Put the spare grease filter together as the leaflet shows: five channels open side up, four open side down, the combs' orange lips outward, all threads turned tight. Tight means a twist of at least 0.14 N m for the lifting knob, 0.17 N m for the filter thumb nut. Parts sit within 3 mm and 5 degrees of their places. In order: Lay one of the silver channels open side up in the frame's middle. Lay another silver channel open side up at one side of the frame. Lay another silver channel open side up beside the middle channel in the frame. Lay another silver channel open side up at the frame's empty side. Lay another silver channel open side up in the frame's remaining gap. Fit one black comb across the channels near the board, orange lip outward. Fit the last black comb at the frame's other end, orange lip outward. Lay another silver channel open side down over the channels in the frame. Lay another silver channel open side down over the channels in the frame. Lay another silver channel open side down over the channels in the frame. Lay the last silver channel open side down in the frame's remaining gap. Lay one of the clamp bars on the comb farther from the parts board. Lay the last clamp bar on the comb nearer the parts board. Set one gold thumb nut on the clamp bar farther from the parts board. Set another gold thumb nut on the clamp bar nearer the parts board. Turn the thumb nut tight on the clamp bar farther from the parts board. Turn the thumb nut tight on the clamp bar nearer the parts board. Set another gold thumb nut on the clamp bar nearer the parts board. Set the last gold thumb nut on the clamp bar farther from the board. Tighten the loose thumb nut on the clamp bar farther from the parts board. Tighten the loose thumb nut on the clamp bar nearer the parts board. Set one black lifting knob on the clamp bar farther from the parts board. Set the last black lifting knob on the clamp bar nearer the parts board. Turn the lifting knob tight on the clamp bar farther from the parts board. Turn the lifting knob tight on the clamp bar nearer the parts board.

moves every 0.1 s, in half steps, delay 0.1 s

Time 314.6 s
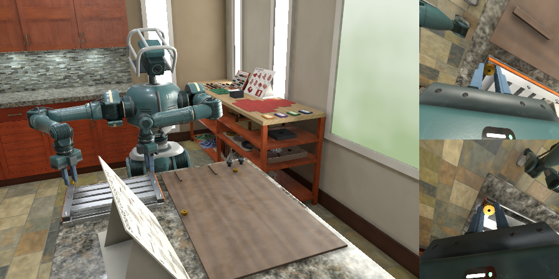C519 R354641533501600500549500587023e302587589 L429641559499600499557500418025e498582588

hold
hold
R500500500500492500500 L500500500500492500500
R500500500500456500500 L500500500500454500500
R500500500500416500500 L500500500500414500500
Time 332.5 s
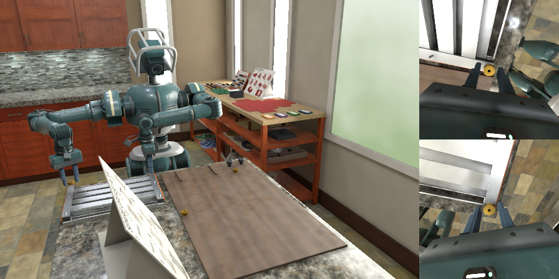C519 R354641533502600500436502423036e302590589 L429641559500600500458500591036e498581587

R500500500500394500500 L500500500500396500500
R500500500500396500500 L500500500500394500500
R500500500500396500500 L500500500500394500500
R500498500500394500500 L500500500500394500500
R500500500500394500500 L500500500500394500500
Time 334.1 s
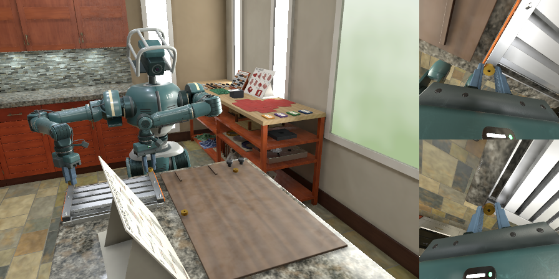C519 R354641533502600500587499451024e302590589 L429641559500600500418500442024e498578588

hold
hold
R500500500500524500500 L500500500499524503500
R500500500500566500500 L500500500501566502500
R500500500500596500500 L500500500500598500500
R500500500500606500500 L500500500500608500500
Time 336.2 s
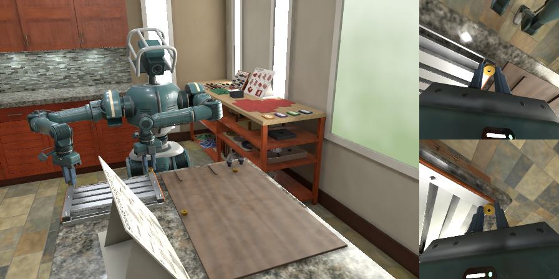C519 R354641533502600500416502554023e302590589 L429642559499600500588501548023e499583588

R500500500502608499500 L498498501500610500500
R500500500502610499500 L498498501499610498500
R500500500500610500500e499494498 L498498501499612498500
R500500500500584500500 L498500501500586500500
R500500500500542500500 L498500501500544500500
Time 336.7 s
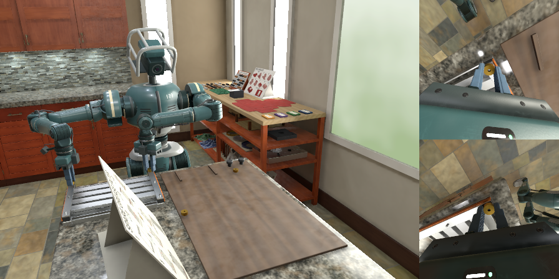C519 R355641533502600500498500600022e302590589 L429641559500600499588500452023e499584587

hold
R500500500500506500500
hold
hold
hold
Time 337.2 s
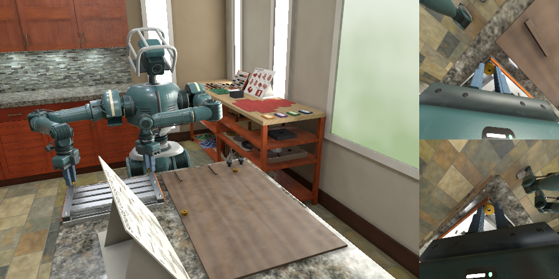C519 R355641533502600500515500599022e302590589 L429641559500600499578500437023e499584587

hold
hold
R498502501
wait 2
R498502501500502500513 L498500501500502500513
hold
L500500500500502500500
hold
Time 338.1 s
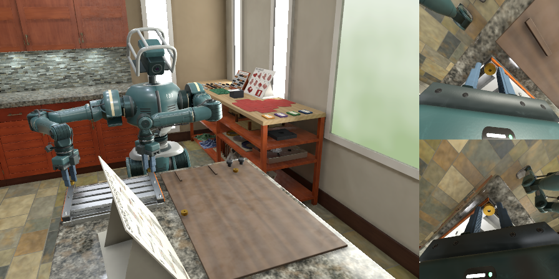C519 R354641534502600500516500599035e302589589 L429641559500600499577500436036e498584587

hold
hold
R500482500 L500484500
R501462497500498500500 L502466499500498500500
R508444486500484500500 L507450495500486500500
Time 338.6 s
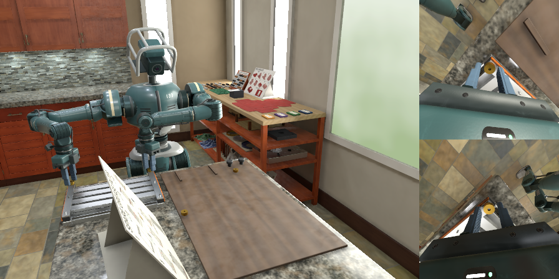C519 R354639533502600500516500599035e302589589 L429639559500600499577500436036e498583587

R513438473500464500500e520520462 L511444489500468500500
R518452459500436500500 L519456482500440500500
R523470448501412502500 L524472480500416500500
R525484448503400501500 L526484479500404500500
R522490451501398502500e538506453 L524490478500402500500e508480505
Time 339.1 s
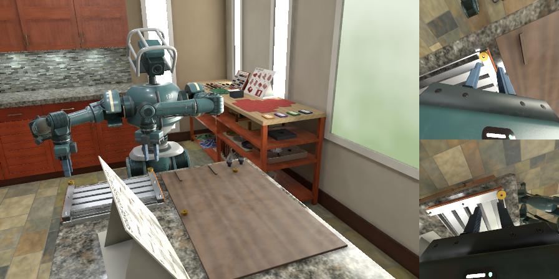C519 R359626524501600500463500593035e309595578 L433628556500600499598500482036e500577589

R521492454498398501500e529486463 L521494481500402500500
R521490455497398499500e530486465 L521494483500402500500
R521490455500398500500e530486467 L521494483500402500500
R521490454500400500500e534486466 L521496481500402500500
R523490448499402498500e535482467 L518496485500402500500
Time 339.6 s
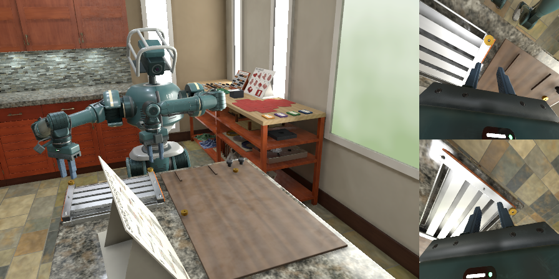C519 R365623511500600501403500524035e318594567 L439626551500600500575500567036e503573590

R525490448497406499500e535482469 L518496485500402500500
R523490453497426499500 L518496485500402500500
R518492463499448498500 L520496484500402500500
R509496479500472500500 L519494482499402498500
L517496483499400498500
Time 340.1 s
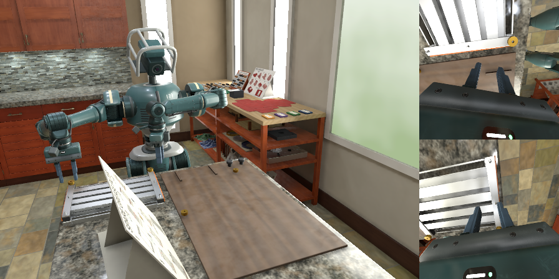C519 R370621500501600500409501458035e328590559 L444625546500600501493499600036e504571591

L518496485500402500500
L520496484498402501500
L521494483498402501500
L521494481500402500500
L521496481500402500500
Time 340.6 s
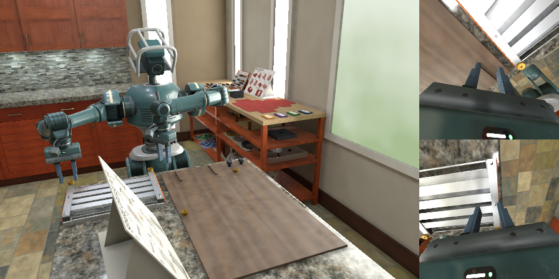C519 R370621499501600500410501457035e329590558 L450624542500600500416499555036e505568592

L523496481500402500500
L524494478499406498500
L526492477499412498500
L521494481500430500500
L518496485498452501500
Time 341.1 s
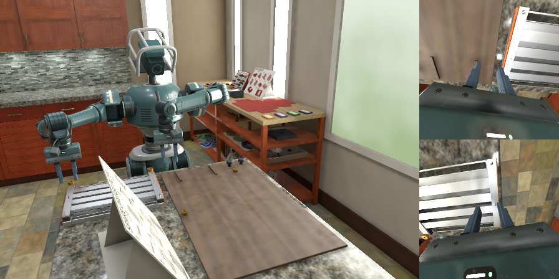C519 R370621500501600500410501457035e329590558 L456622536500600500404500472036e506566592

L510498492500476500500
L503500497500492500500
L500500500
hold
B499500501
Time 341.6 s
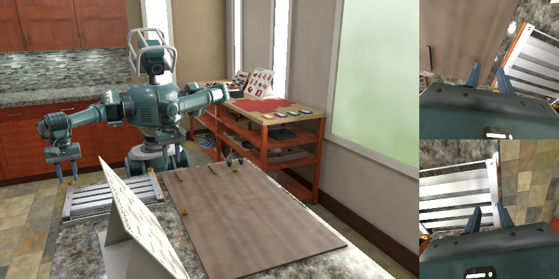C519 R370621500501600500410501457035e329590558 L458622535499600500410499457036e506566593

B494504509
B483510525
B471517543
B462522556
B457525563
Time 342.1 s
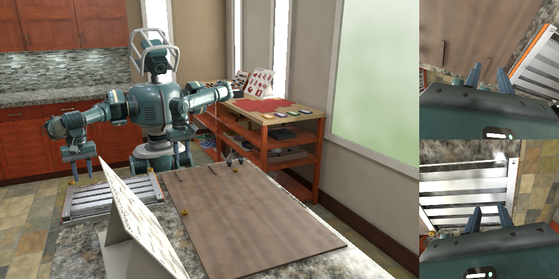C519 R386621505501600500414501449035e337590560 L470622548499600500414500449036e511566606

B457525564
B461523559
B468519548
B478513532
B491505515
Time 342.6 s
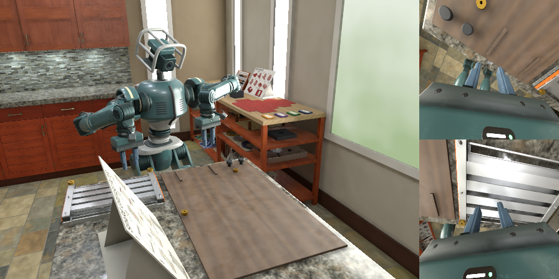C519 R422620526501600500426500432035e363590568 L495622585499600499426499432036e523566652

B507499507
B524495511
B539493519
B549491526
B552491528
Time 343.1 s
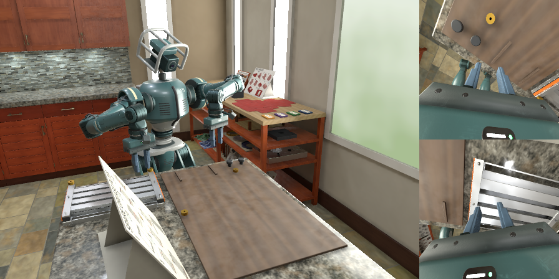C519 R435621516501600500430501428035e373590560 L505622580499600499430499429036e528566652

B549491527
B539493521
B524496514
R497496503 B509499505
hold
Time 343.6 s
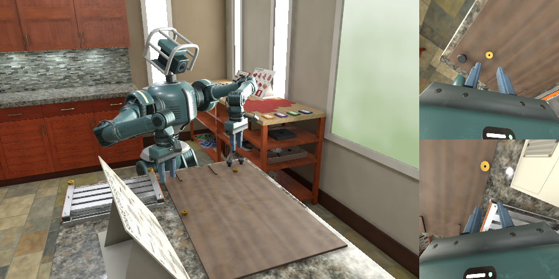C519 R460621499501600501436501423035e396590536 L524622568499600500436499423036e543566641

hold
hold
hold
hold
hold
R512510487500500500504 L500522500500500500504
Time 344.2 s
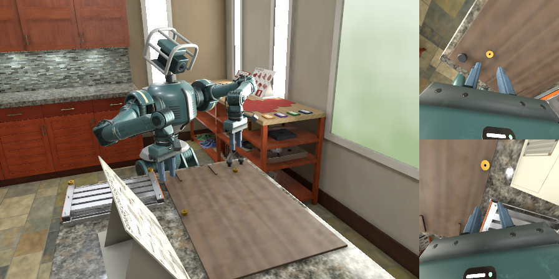C519 R459621500501600500436501423035e396590536 L523622569499600500436499423036e543566641

R528524472499500498500 L501546497
R543538456 L502570495
R552548446 L500580496
R552558446 L499572498
R546562452 L500552500
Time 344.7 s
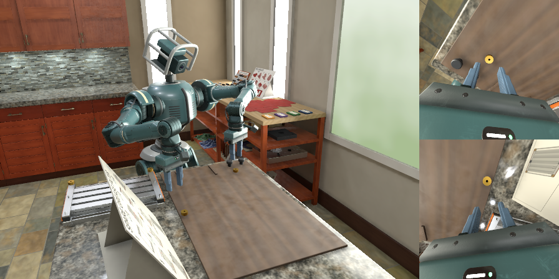C519 R467628491502600500436501423039e407591535 L523635568499600500436500423040e543572640

R527558470 L500528500
R511546489
R501526497
hold
hold
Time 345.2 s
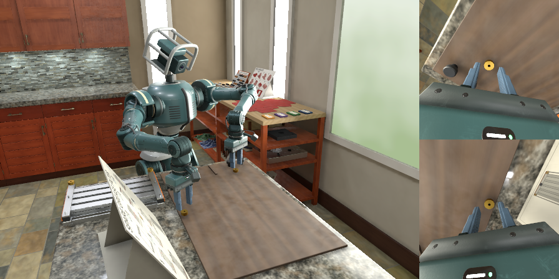C519 R474641484502600500436501423039e418595536 L523643568499600500436499423040e544576639

R500500500
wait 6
R501500502
hold
hold
hold
R500508500501500502500 L498508501
R498516501 L499516503499500498500
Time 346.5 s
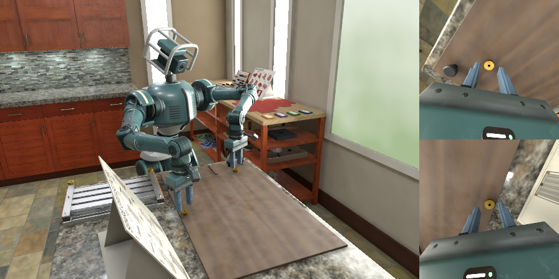C519 R474641485502600500436501423039e418595536 L523642568499600500436499423040e544576639

R500524500 L499524503
R500526500 L500528500
R500524500 L500524500
R500516500 L500516500
R500508500
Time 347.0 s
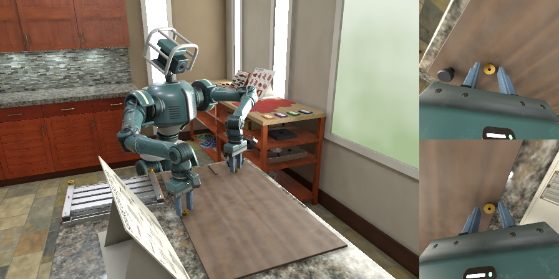C519 R474647485501600500436501423039e418597536 L523648568500600500436500423040e544579639

L500502500
hold
hold
R500500500500500500460 L500500500500500500460
hold
hold
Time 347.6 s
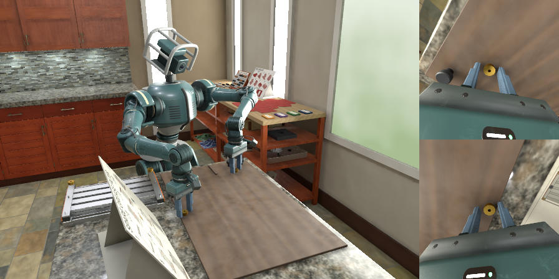C519 R474648485501600500436501423034e418597536 L523649568500600499436500423034e544579639

hold
hold
hold
R500490500 L500490500
R500474500 L500474500
R503454507500492500500 L506454504500494500500
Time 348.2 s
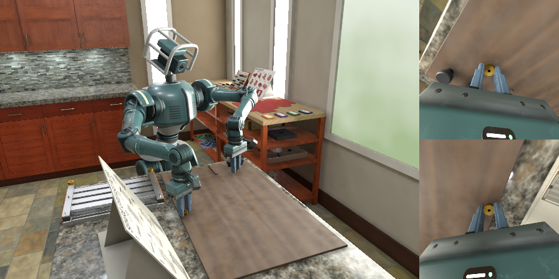C519 R474647485501600500436501423022e418597536 L523649568500600499436500423022e544579639

R508436521500476500500 L515434511500484500500
R514436535500452500500 L528432523501460502500
R519452550503424501500 L544442537501428502500
R521472556503406501500 L555456543502408499500
R521480556502402499500 L556464545502402499500
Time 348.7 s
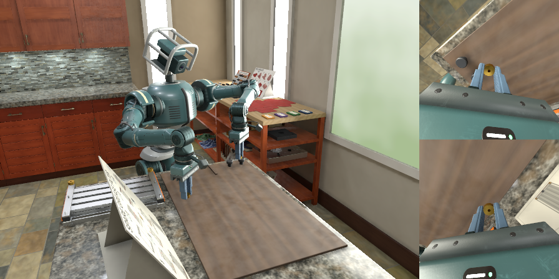C519 R476633492501600500466500406022e416592536 L529633573500600499462499408022e548570645

R518484553502402499500 L553468544500402500500
R517484549501400502500 L554466546501404502500e522468552
R518486547501400502500 L552470540501420502500
R518486547502400499500 L542476531500446500500
R517486545502400499500 L526484522502470499500
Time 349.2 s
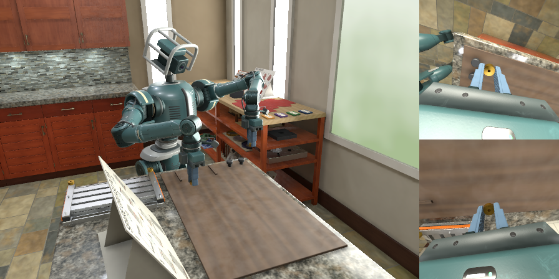C519 R481629506500600500555500417022e414591535 L543624585499600499545500411022e554563659

R517486545502400499500 L511492511502488499500
R519486549502400499500
R519484550502400499500e502478499 L502500499500500500500
R521484554502402499500
R521482556500404500500 L500500500
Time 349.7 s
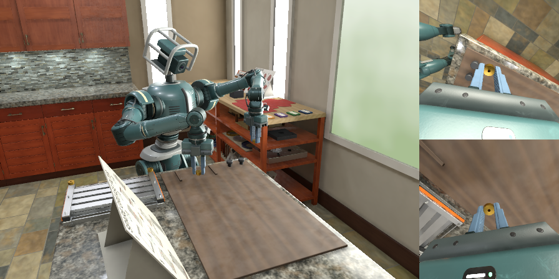C519 R486625519500600500600500495022e414589535 L547622588500600500557500418022e555561662

R521484554500418500500e513488499
R518484547502440499500e509476501 Le499500498
R512490532502464499500e509480501
R505496513500484500500
hold
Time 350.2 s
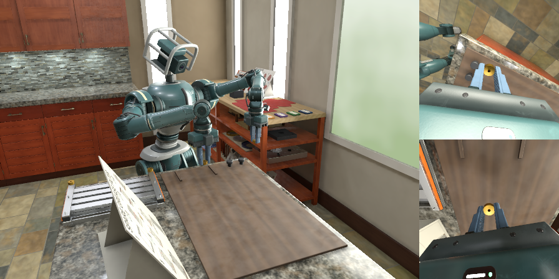C519 R490621532500600500582500557022e417584535 L547622588499600500557500418022e555561662

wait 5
L501500502
hold
hold
hold
B497498498
B488494492
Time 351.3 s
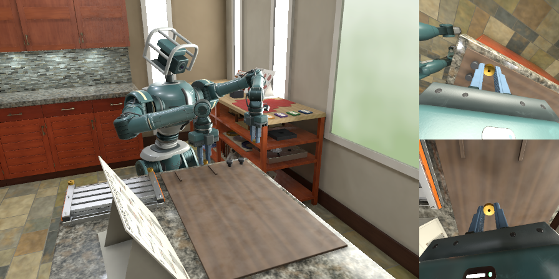C519 R490621532500600500581500558022e417584535 L547622588499600500557500418022e556561662

R498498501 B476487484
B464480476
L494496500 B455475470
B449472466
B446471464
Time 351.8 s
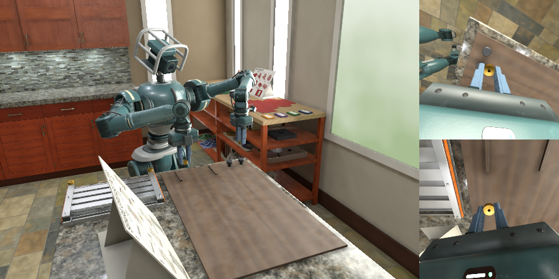C519 R466621534500600500585500552022e393584542 L526622585499600500551500414022e540561659

B447472464
B452474467
B460478473
B470484480
B482490487
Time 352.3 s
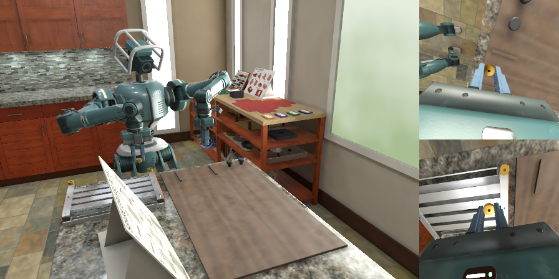C519 R420621541501600500591499541022e349584558 L487622585500600500540500409022e510561656

B496495493
B510495487
B523488472
R500502496502500499500 B534479454
R495504493 B542473442
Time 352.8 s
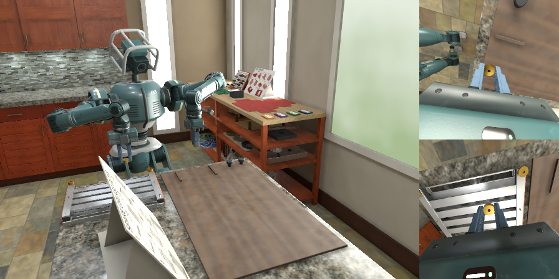C519 R409621538500600499593500536022e338584559 L478622578499600499535500406022e504561647

B546470436
R500500500 B546470437
B541473444
B532480456
B519488473
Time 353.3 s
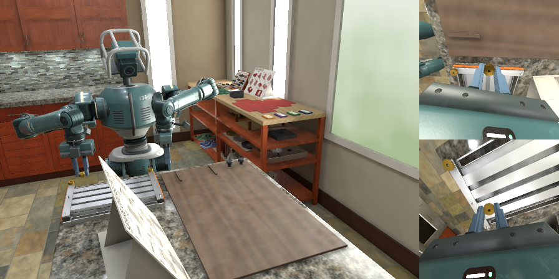C519 R374621509501600500599499514022e311584546 L450623532500600501513501401022e492561595

hold
hold
hold
hold
hold
